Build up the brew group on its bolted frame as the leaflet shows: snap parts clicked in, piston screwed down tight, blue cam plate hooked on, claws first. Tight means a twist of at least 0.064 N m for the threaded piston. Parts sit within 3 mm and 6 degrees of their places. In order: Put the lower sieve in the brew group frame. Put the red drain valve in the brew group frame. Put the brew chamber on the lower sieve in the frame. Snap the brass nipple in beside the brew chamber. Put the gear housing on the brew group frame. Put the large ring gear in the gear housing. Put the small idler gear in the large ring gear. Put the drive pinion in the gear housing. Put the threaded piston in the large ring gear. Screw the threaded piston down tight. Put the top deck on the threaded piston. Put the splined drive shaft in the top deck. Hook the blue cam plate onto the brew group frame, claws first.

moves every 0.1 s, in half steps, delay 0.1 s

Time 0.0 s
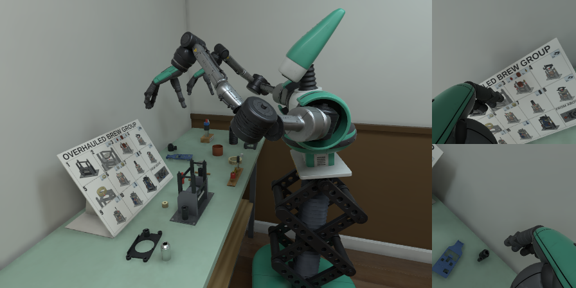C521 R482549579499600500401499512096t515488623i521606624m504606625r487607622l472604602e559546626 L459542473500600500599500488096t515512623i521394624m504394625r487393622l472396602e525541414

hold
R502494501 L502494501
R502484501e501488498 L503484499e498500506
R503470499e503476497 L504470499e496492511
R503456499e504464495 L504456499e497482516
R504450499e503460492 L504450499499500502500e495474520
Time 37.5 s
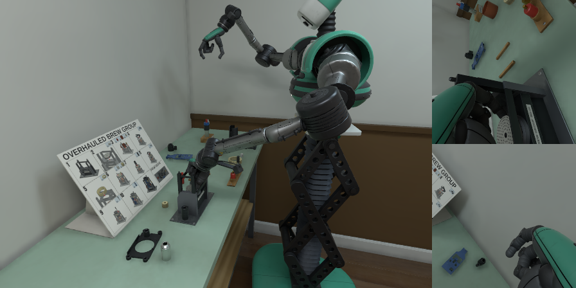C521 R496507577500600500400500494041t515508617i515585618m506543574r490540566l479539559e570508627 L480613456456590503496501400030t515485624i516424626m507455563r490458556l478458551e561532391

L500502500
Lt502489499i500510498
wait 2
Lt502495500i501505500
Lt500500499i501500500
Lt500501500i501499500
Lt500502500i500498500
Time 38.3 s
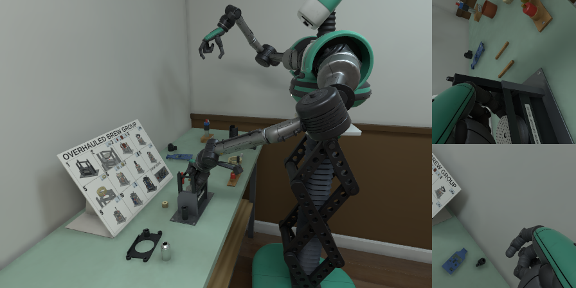C521 R496507577500600500400500494041t515508617i515585618m506543574r490540566l479539559e570508627 L480614456456590502496501400032t515486624i515423625m507455563r490458556l478458551e560532392

Lt500502500i500498500
Lt500503500i500497500
Lt501503500
Lt501504500i501497500
L501500503500500500500
Lt501504500i500496500
Lt501505500i500496500
L502500501i500496500
L502492501i500496500
L502476501499498504500t501506500
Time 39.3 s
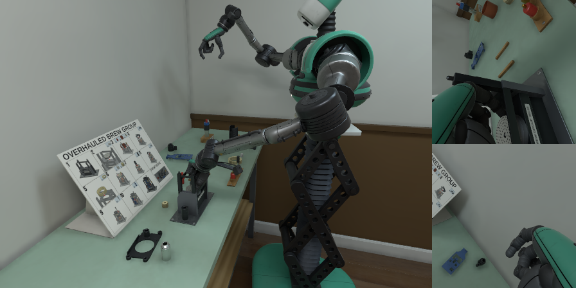C521 R496507576500600500400500494041t515508617i515585618m506543574r490540566l479539559e570508627 L480614456456590503496501400035t514487624i515420626m507455563r490458556l478458551e560532392

L502456501497488503500i500496500
L501442503497474503500t500506500
L501430504499468502500t499506500
L502424507501470503500i500497499
L500420506500472500500t498503499
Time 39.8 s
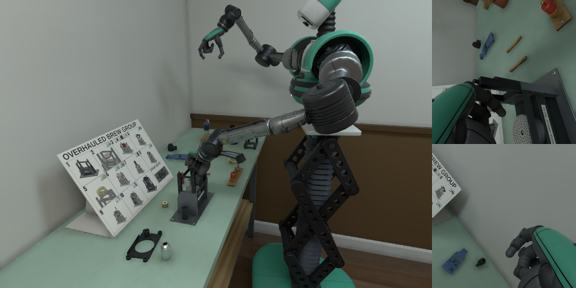C521 R496507576500600500400500494041t515508617i515585618m506543574r490540566l479539559e570508627 L480604456455589495510500401039t516491625i515419626m507455563r490458556l478458551e563526389

L497424501498470499500t499497500i500501500m500501505r500502503l500500502
L497440501500476500500t499495500i500502500m500502507r500502506l501502505
L498470499500486500500m500502508r500502506l500501503
Lt500497500m500500506r500500503l501502505
L500500500m500499504r500500502l500501504
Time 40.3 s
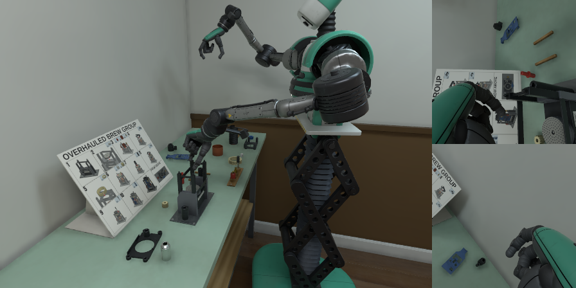C521 R496507577500600500400500494041t515508617i515585618m506543574r490540566l479539559e570508627 L480589456456589486530500405037t515490624i515418625m507457569r490460561l478460555e566521386

Lm500499503r500500502l501501503
L502498501l500500502
L500490500r500500502
L500480500r500500502
L500482500
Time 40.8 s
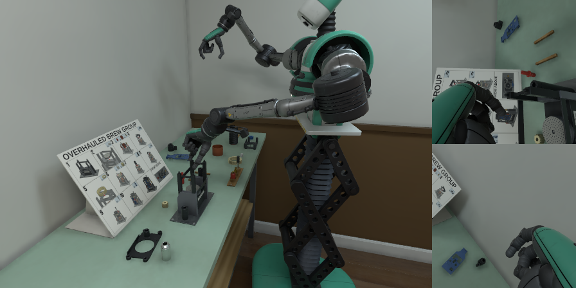C521 R496507577500600500400500494041t515508617i515585618m506543574r490540566l479539559e570508627 L480588456457589486531500405036t515488624i515418625m507456574r490460564l478461559e566521386

hold
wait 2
Lt500501500i500499500m499500501
Lt500506501i502493501m499499512
Lt500514501i505484501m498491532
Lt500520499i505482500m499463547
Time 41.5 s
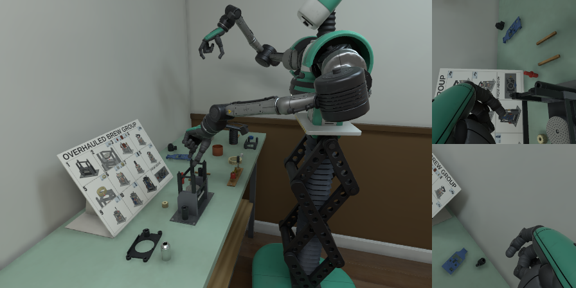C521 R496507577500600500400500494041t515508617i515585618m506543574r490540566l479539559e570508627 L480586456457589486531500405038t515489624i515416625m506457577r490460566l478461559e567520386

Lt501518498i506484498m500441538
Li504491498m502453519
Li503495499m502471503
Lm501488500
Lm500493500
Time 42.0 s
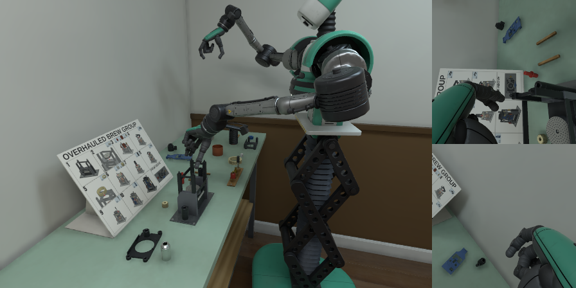C521 R496507577500600500400500494041t515508617i515585618m506543574r490540566l479539559e570508627 L480586456457589486531500405096t515512623i523395624m506401626r490460566l478461559e567520386

L512496513504494495500t500495501i500510501m500508499
L531492538507486486500t500490501i500515501m500511499
L545488558509478480500t499487501i500514501m500511500
L552486565510474476500t499487500i500511500m500510500
L554486563510472476500t500488500i500512500m500513500
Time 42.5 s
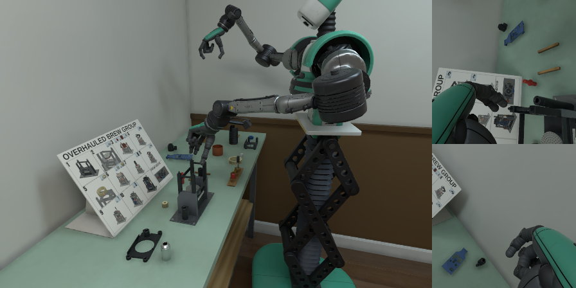C521 R496507576500600500400500494041t515508617i515585618m506543574r490540566l479539559e570508627 L485585463465593486539501408081t515503624i523408625m506405625r490460566l478461559e565521387

L554486563512472477500t500488500i500511500m500512500
L552494563512474477500t500487500i500511500m500512500
L550506562514474477500t500489500i500510500m500512500e475518517
L549526559516474478500t500490500i500505500m500505500e476522519
L548546557517474481500t500498500i500504500m500505500
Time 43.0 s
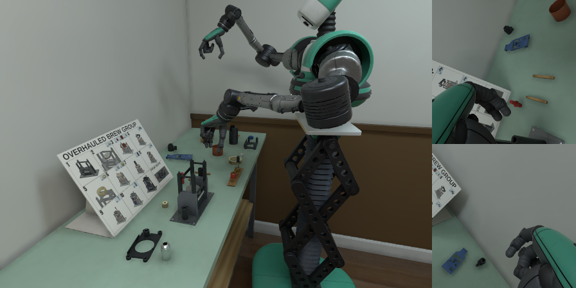C521 R496507577500600500400500494041t515508617i515585618m506543574r490540566l479539559e570508627 L499584479487599491559501420045t515484624i523424626m506423625r490460566l478461559e560525390

L549564555519474481500t500497500m500503500
L547570552519474481500t500498499i500503499m500502499
L544574549519472481500t501483497i499509498m500508498r500500498l501500498
L544576549519474483500t500498500i500502500m500501500r500500501l501500500
L540578544518476485500t501488498i500505499m500506499r500500499l501500499
